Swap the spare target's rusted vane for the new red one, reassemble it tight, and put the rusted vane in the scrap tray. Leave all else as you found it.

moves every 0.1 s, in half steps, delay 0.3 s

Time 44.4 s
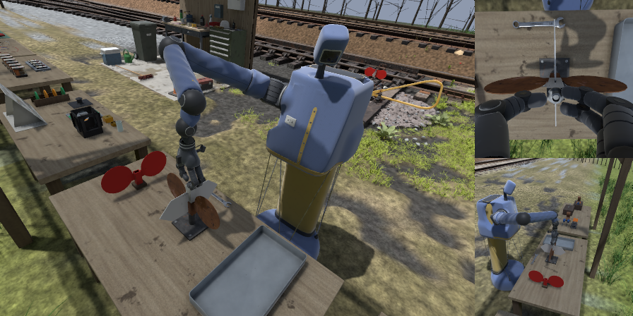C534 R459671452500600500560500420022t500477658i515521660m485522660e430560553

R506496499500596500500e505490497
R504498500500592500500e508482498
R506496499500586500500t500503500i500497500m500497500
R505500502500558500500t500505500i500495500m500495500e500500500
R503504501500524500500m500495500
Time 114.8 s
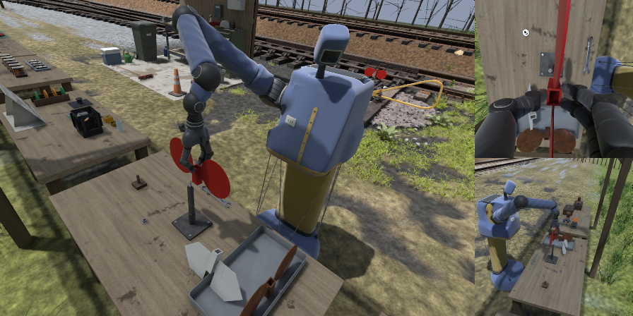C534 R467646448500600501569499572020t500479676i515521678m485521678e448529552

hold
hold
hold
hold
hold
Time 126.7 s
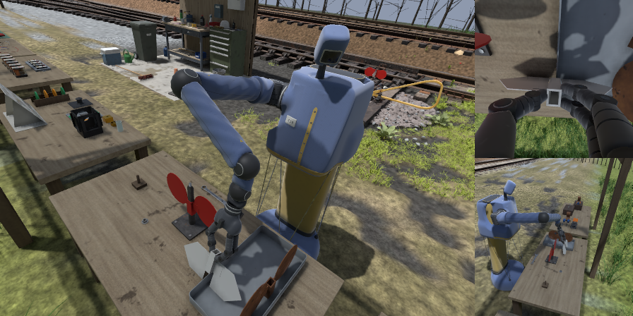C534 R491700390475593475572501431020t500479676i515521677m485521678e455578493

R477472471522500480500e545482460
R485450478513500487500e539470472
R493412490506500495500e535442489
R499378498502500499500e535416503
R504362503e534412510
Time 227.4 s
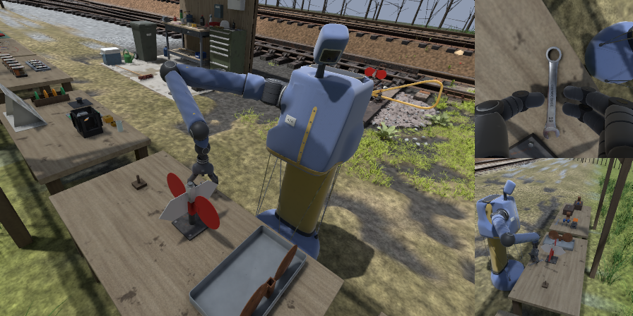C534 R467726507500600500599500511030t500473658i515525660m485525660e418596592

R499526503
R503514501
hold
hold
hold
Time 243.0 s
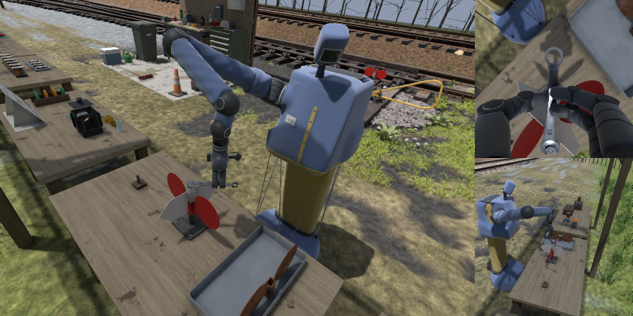C534 R489671452500600500502500400000t500480660i515503654m485503654e438550540

R504498500500500500500
hold
Rt500518490i500496499m500496500
hold
R504494489
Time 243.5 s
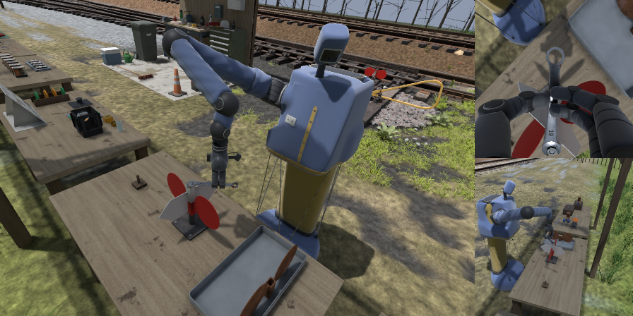C534 R489672453501600501501501400000t500484659i515503655m485503654e438551540

Ri500498500
R503496487503502501500t500512492i500501501m500501501
R504496485507504501500t500505496i500509503m500509503
R505496482511504499500t500498500i500514505m500514505e519490466
R504496480513506500500t500497500i500516505m500516505e524482463
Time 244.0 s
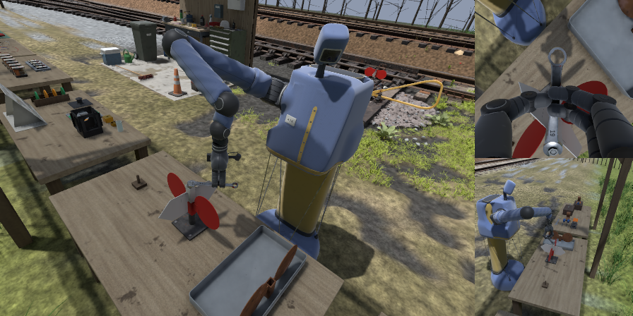C534 R489672453501600501501501400000t500485659i515500655m485500655e438551541

R504496485513506500500t500499498e529476463
R504498489512506501500t500503496m500506501e528478466
R504496494509504500500t500506495i500502500e518484478
Rt500508495
R503496496500502500500t500510494
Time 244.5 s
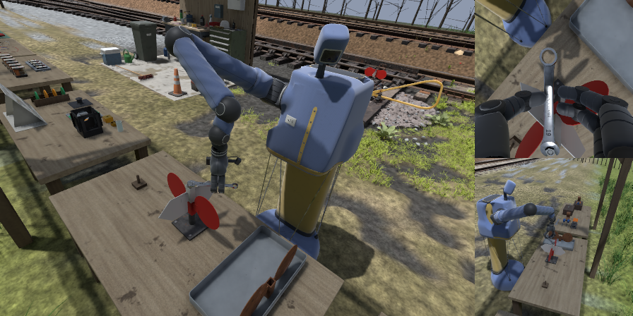C534 R489672450501599512497512401019t500475662i515516660m485516660e443547532

Rt500511494
Rt500512494
Rt500512493
Rt500513493
R501496493t500514492
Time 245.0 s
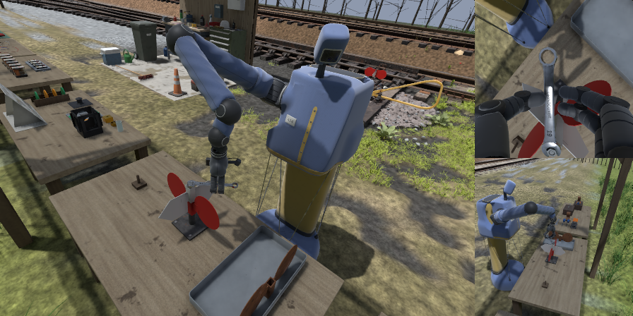C534 R490672451501599515495515401020t500475661i515517660m485518660e446545530

hold
R501496493500500500500t500515491
Rt500515491
Rt500516490
Rt500516490
Rt500516490
Rt500517489
hold
R501494488498502501500t500517489
R501494484498504501500
R500494482500506500500t500517488
R501494479500508500500t500518488
R500494478498510501500t500518487
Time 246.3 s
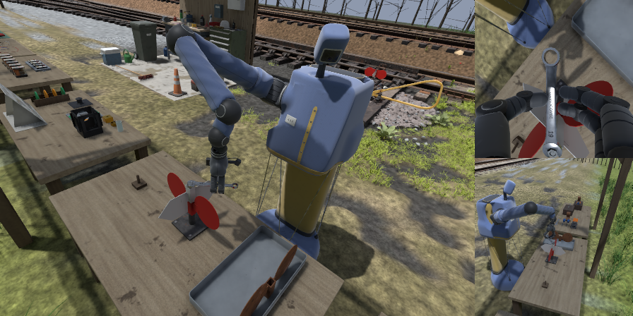C534 R490672451501599515495515401016t500479660i515517660m485518660e445545530

R500494478498510501500t500519487
R499494480500510500500
R499494480500508500500t500519486
R500496482498506501500
Rt500520485
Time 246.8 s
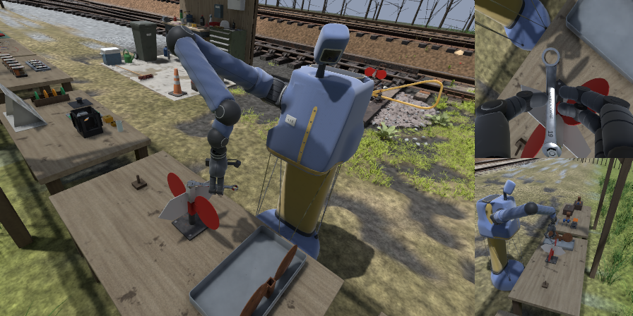C534 R490672449502599515489515402016t500479660i515517660m485518660e445546528

R500494487
hold
Rt500520485
hold
R500494487500502500500
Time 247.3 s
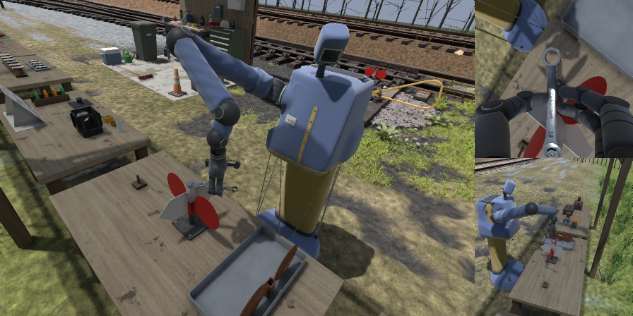C534 R489672448503599515485515402016t500479659i515517660m485518660e445547528

R498494483500504500500
R499494480500508500500
R498494479498510501500t500520486
R497494477498508501500
R497494477500508500500
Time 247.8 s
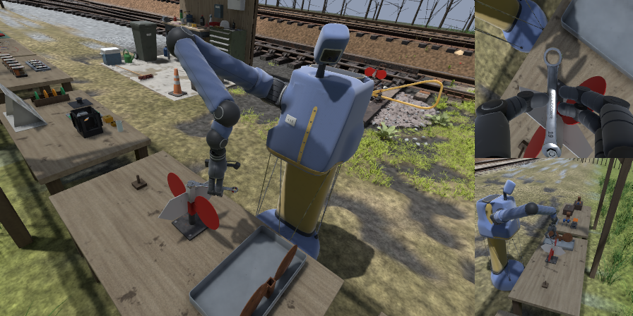C534 R489672447503599515483515403015t500480659i515517660m485518660e445547527

R498494479500508500500
R498494479498508501500e503498496
R497492481498506501500
hold
hold
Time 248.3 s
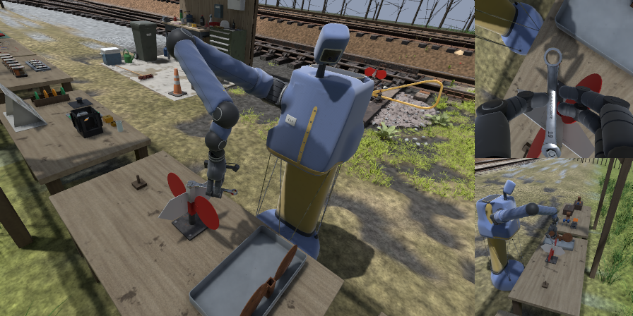C534 R489672445504599515477515404015t500480659i515517660m485518660e445548526

R499494489
R500494491500498500500
R500494496500496500500t500520486
R500494496498496501500
R501494497498496501500t500518487
R500494496
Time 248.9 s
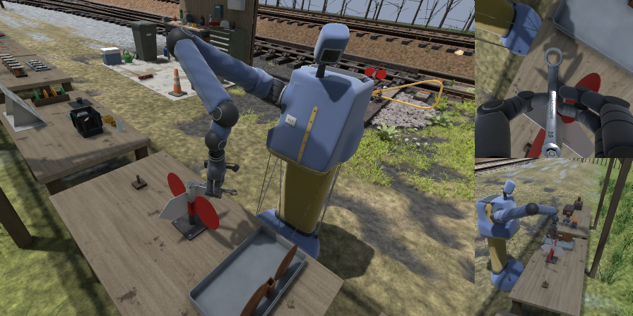C534 R489672445504599515476515404014t500481659i515517660m485518660e446547526

R499494494500498500500t500516488
R499494494t500515489m500499500
Rt500514489
Rt500513490
Rt500511493i500498499m500498499
Rt500509496i500495498m500494498
Rt500511494i500491496m500491496
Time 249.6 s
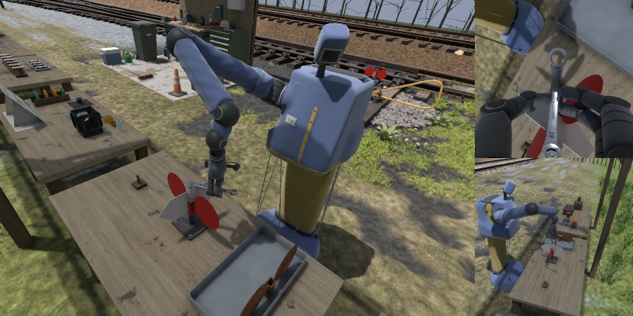C534 R489672446504599514479515403011t500485658i515518660m485519660e445547527

Rt500513492m500491495
Rm500493496
hold
hold
Rt500514490
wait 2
R500496500
R501496502500498500500
R502496504500496500500
R503496505
